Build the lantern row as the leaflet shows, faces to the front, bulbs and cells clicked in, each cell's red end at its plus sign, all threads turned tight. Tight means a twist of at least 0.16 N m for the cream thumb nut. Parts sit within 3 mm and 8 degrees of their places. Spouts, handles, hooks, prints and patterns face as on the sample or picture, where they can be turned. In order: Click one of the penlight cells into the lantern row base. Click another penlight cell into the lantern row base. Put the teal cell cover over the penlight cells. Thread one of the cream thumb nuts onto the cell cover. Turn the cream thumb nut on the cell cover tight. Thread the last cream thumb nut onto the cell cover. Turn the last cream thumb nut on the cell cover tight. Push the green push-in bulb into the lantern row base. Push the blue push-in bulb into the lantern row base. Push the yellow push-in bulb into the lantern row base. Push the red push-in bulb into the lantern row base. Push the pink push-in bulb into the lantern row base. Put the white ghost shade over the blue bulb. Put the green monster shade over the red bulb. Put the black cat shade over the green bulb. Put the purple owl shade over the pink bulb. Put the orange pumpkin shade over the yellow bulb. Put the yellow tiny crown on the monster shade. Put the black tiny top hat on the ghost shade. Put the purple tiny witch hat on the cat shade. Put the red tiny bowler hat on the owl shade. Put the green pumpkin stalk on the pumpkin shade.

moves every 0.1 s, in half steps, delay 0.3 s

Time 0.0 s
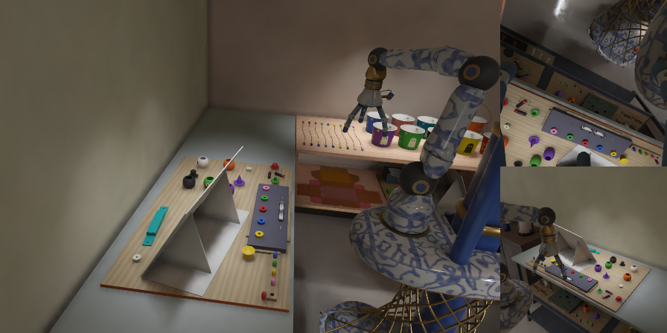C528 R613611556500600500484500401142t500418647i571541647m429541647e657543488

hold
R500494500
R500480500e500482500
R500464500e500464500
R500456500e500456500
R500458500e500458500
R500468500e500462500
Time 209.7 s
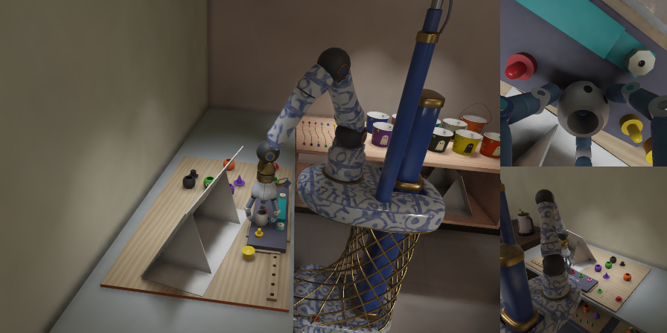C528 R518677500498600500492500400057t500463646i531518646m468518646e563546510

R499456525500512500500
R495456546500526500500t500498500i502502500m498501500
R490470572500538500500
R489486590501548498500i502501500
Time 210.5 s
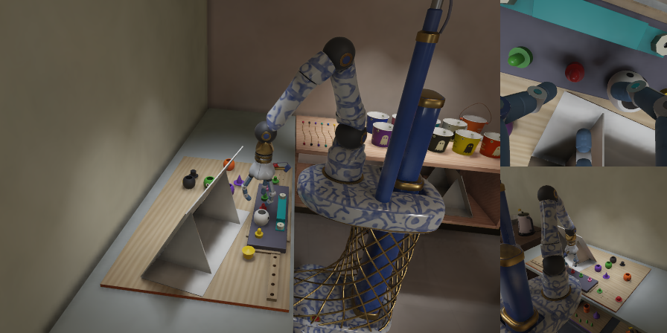C528 R516667518499600500460499408063t500460646i534520646m466520646e567540519

R456500591501560498500
R445502584502560501500
R432504572502558501500
R420506563502558501500
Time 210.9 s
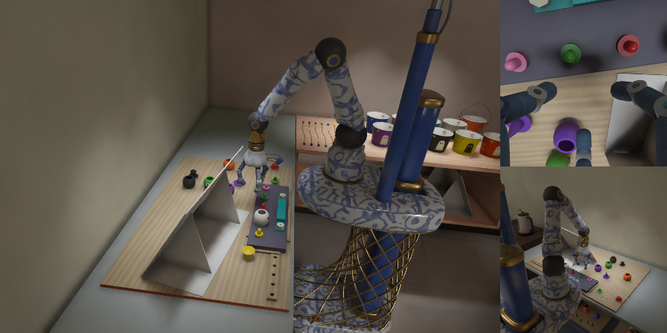C528 R508667542500600500421500439063t500460646i535520646m466520646e559543524

R413508552502556501500e430556491
R409506543500554500500e432562491
R407506536500554500500
R408506532502552501500
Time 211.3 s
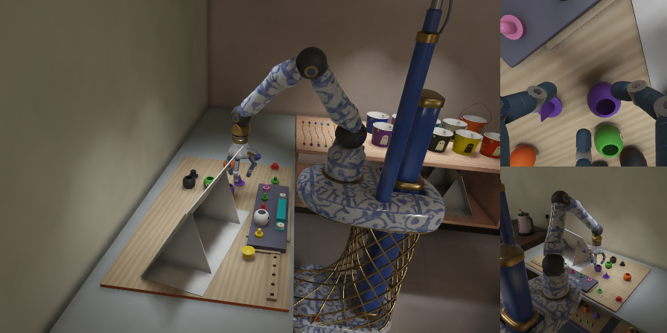C528 R492668556500600501402501478063t500460646i535520646m466520646e545552523

R418504525501544502500
R435504517501536502500
R460514510499524502500
R481522503499510502500
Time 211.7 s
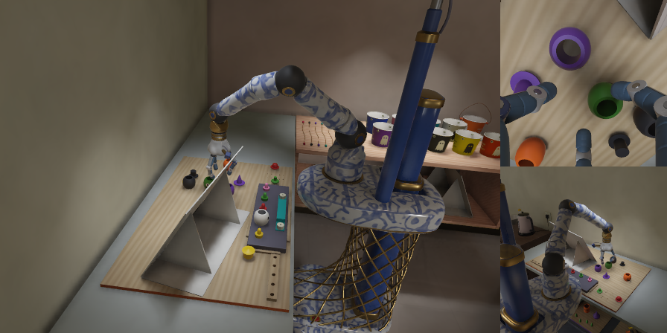C528 R472669563502600501401501516063t500460646i535520646m466520646e532566524

R494516500
hold
hold
hold
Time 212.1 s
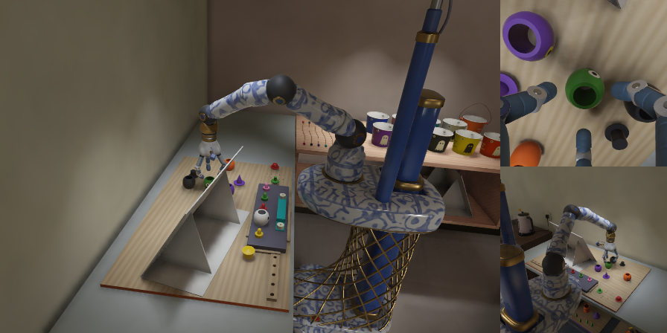C528 R467672564502600501404501527063t500460646i535520646m466520646e528572525

R500514500501500502500
R500532500501500504500
R502540499
R502538501e488520499
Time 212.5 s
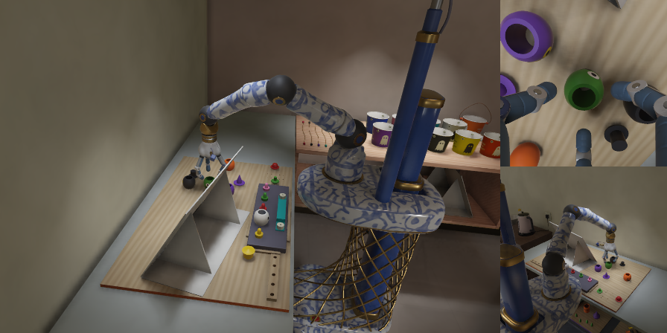C528 R467674564500600501404500527063t500460646i535520646m466520646e528572525

R500530500e490518497
R500518500e494512500
R500508500e498506501
Re500500500
